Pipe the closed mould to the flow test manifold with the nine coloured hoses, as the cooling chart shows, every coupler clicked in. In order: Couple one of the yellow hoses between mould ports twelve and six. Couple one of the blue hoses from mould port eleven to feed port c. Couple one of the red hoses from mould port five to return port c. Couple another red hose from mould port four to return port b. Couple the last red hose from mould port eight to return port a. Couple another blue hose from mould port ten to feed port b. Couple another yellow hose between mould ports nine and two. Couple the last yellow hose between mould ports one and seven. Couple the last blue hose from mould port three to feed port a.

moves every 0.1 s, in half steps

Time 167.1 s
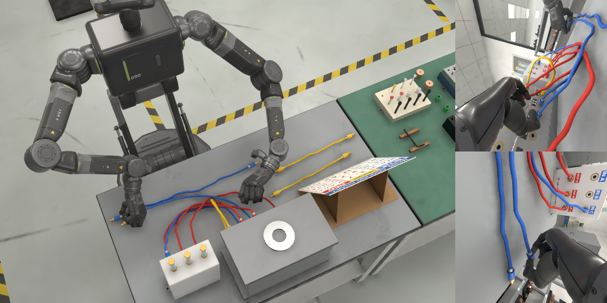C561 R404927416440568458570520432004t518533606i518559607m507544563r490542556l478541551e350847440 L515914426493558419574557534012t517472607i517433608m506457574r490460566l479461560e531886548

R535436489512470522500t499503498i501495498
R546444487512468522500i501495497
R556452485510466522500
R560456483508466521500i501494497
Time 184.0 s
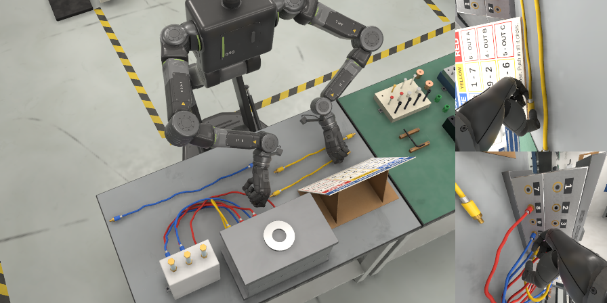C561 R513915432439571465550500413012t518528606i517566608m506543574r490541566l479539559e458848465 L608935489569571484522500597012t517472607i517433608m506457574r490460566l479461560e625866575

L497472505500488500500e500490490
L498474500500476500500
L496482499500468500500
L496486499500464500500
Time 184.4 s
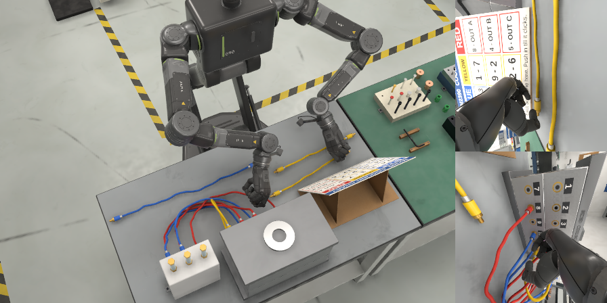C561 R513915432439571465550500413012t518528606i517566608m506543574r490541566l479539559e458848465 L608931489570571496506500600012t517472607i517433608m506457574r490460566l479461560e624866571

L496484501500464498500
L496484501500464498500
L498484500500464500500
L498486500500464500500e478510459
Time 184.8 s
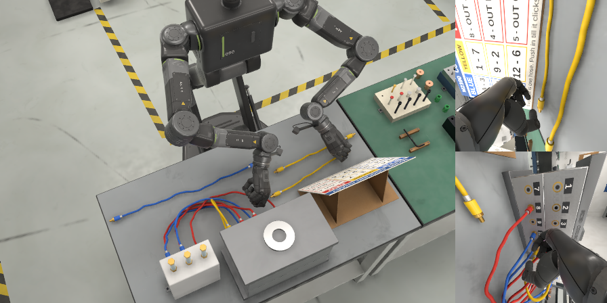C561 R513915432439571465550500413012t518528606i517566608m506543574r490541566l479539559e458848465 L608929490569571513481500598012t517472607i517433608m506457574r490460566l479461560e621869564

L498486502500464500500
L498484502500464498500
L498484502502464500500
L498486502502464500500
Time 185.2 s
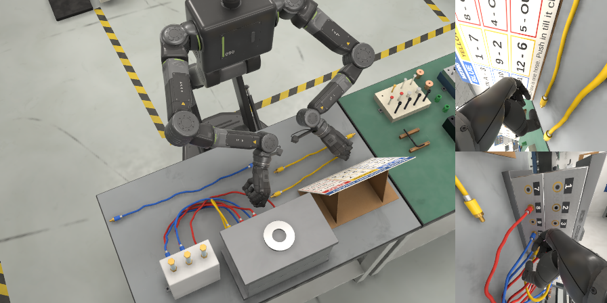C561 R513915432439571465550500413012t518528606i517566608m506543574r490541566l479539559e458848465 L608926491564571530457500590012t517472607i517433608m506457574r490460566l479461560e617871557

L500488500500472500500
hold
L498496502500496498500
hold
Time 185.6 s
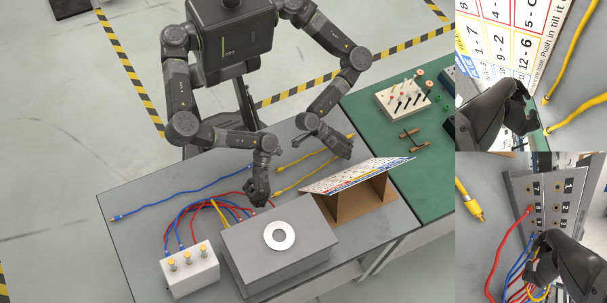C561 R513915432439571465550500413012t518528606i517566608m506543574r490541566l479539559e458848465 L607925491561571536449500586012t517472607i517433608m506457574r490460566l479461560e614872554

hold
L498498500500500500500
hold
L501514496500504500500
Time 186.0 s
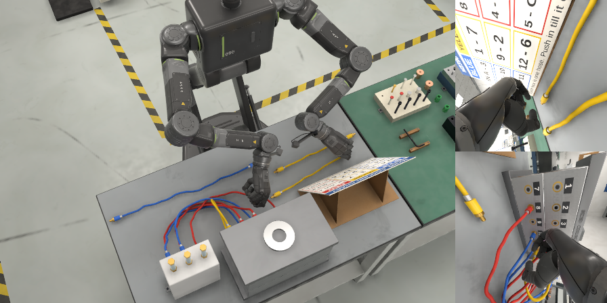C561 R513915432439571465550500413012t518528606i517566608m506543574r490541566l479539559e458848465 L607925491561570536449500586012t517472607i517433608m506457574r490460566l479461560e614872554

L505534493500510500500
L503546495500512500500
L502544498500512500500e499508506
L500534500498508500500
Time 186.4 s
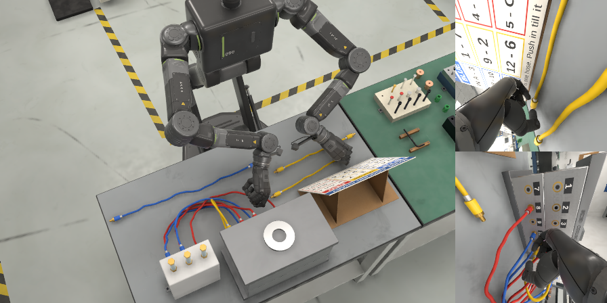C561 R513915432439571465550500413012t518528606i517566608m506543574r490541566l479539559e458848465 L608934489564570532455500590012t517472607i517433608m506457574r490460566l479461560e613875555

L498524500
L498514502
hold
Lt500501500
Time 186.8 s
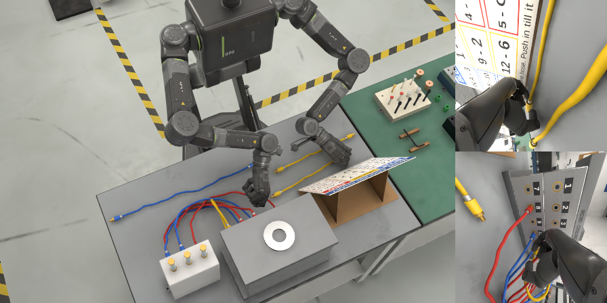C561 R513915432439571465550500413012t518528606i517566608m506543574r490541566l479539559e458848465 L608937489564571531456501590012t517472606i517433608m506457574r490460566l479461560e613876555

Lt501499499i501503499m500500499l500500499
Lt501496498i501506497m501500497r500500497l500500498
L498500502t501492497i502509496l501500497
L498498502t501488496i502512495m500500497r500500497
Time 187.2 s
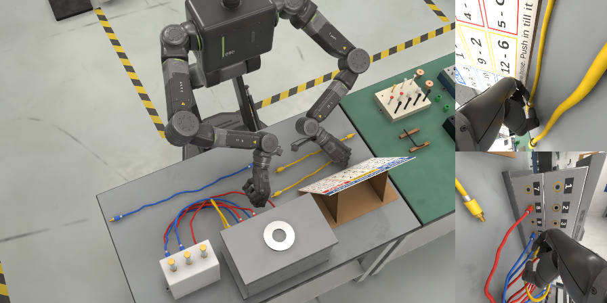C561 R513915432439571465550500413012t518528606i517566608m506543574r490541566l479539559e458848465 L608937489564571531456500590005t517468604i519439605m507457572r490460563l479461557e613876556

L498494502t502489496i502510496m500500497r500500497l501499497
Lt501493498i501507498m500500497r500500497
Lt500497499i500503500m500500497l500500498
Lm500500497r500500497l500500498
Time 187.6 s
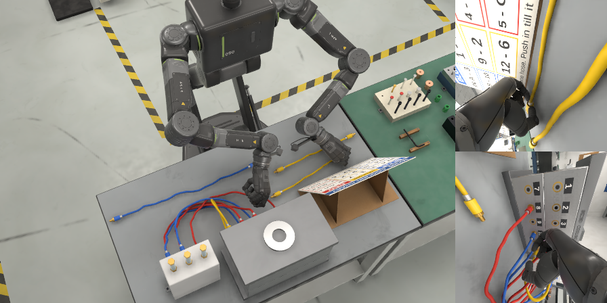C561 R513915432439571465550500413012t518528606i517566608m506543574r490541566l479539559e458848465 L608937489564571531456500590004t518467605i518440606m506457568r490460561l479460555e613876556

Lt500496499i500505499m500500497l500500498
Lt501495498i501506498m500500497r500499497l500499498
hold
Lt500494498m500499498l500499498
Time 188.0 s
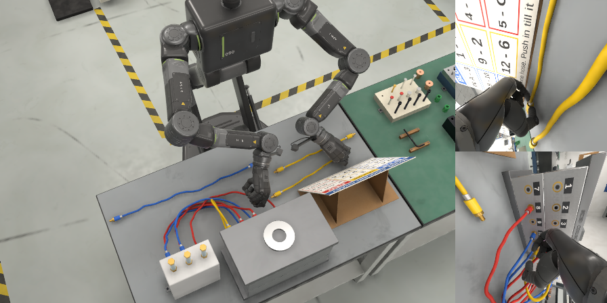C561 R513915432439571465550500413012t518528606i517566608m506543574r490541566l479539559e458848465 L608936489564571531456500590003t518467606i518440607m506457565r490459557l479460552e613876556

hold
Lm500499498r500499499l500499499
hold
L498496500
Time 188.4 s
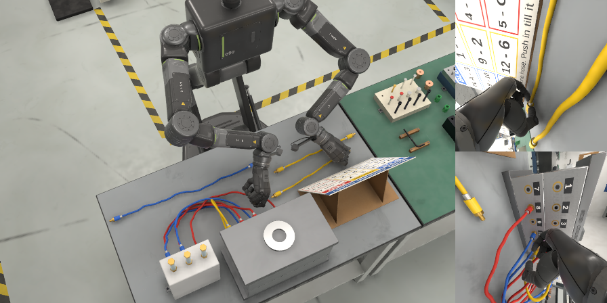C561 R513915432439571465550500413012t518528606i517566608m506543574r490541566l479539559e458848465 L608936489564571531456500590004t517466606i518440607m506455563r490458557l478459551e613876556

L498490500500504500500i501506497r499499499
L496480503500506500500
L496478503500512500500
R498496502 L494480503500518500500
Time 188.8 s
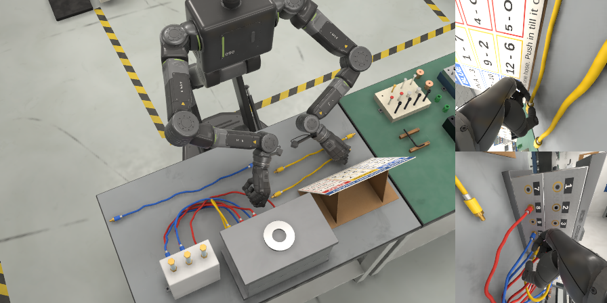C561 R513915432439571465550500413012t518528606i517566608m506543574r490541566l479539559e458848465 L608933489565571527461500592004t517466606i518440607m506455563r490458556l478458551e614874557

R498480502 L494484501500524500500
R498460502 L492486500500524500500
R507442505 L491486498500524500500
R519438513 L489488496500524500500
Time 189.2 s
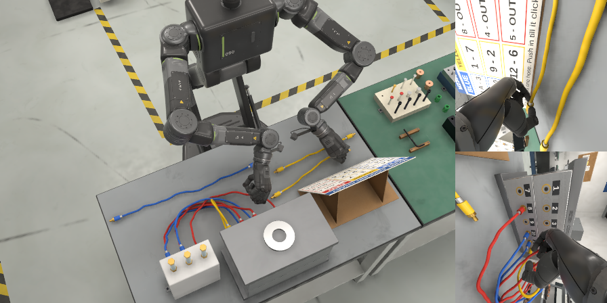C561 R514907432439571465550500413012t518528606i517566608m506543574r490541566l479539559e457845465 L607931488569571516478500597004t517466606i518440607m506455563r490458556l478458551e618872560

R541468523500498500500e537484503 L489488496500524500500
R560514536 L489492496500522500500
R566544538 L491492496500522500500
R562554537498498500500 L491492496500524500500e514482512
